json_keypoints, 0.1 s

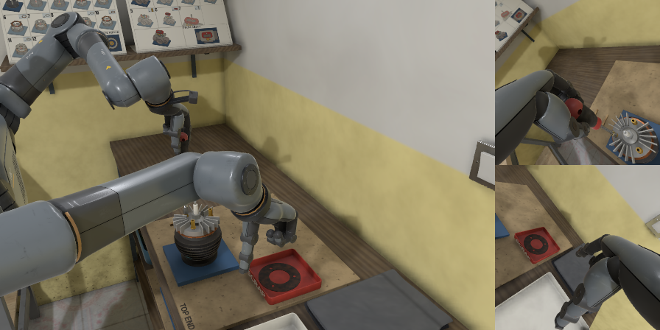R 517 -341 283, 0 1 -100, 94 35 0, 71, tips 17 -13 122, 29 105 124, 6 43 74, -13 40 66. L 490 54 349, 0 0 -100, -56 -83 0, 30, tips 16 -24 124, 26 -71 125, 6 -69 124, -13 -40 66. Base. Camera 223 -862 738, 40 81 -43, 89 -45 -2
{"right": {"points": [517.5, -341.6, 402.8, 474.8, -356.4, 282.7, 559.7, -325.1, 282.8], "thumb": [16.5, -13.0, 121.8], "index": [28.9, 104.6, 124.0], "middle": [5.6, 43.4, 74.4], "ring": [-13.1, 40.1, 66.3]}, "left": {"points": [490.0, 53.5, 469.0, 476.2, 33.4, 348.9, 504.1, 74.3, 349.0], "thumb": [16.3, -23.9, 123.7], "index": [25.7, -70.5, 125.2], "middle": [5.6, -69.3, 124.2], "ring": [-13.1, -40.2, 66.4]}, "base": [0.0, 0.0, 0.000]}

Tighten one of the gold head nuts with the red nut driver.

{"right": {"points": [517.1, -340.3, 403.2, 474.4, -355.2, 283.1, 559.4, -323.8, 283.2], "thumb": [16.6, -13.0, 121.8], "index": [28.8, 105.0, 124.2], "middle": [5.6, 43.5, 74.5], "ring": [-13.3, 40.1, 66.0]}, "left": {"points": [490.3, 54.8, 468.8, 479.3, 44.8, 348.7, 500.8, 66.6, 348.8], "thumb": [18.0, -37.9, 119.8], "index": [25.1, -63.2, 122.6], "middle": [5.6, -65.1, 122.2], "ring": [-13.1, -40.2, 64.0]}, "base": [0.0, 0.0, 0.001]}
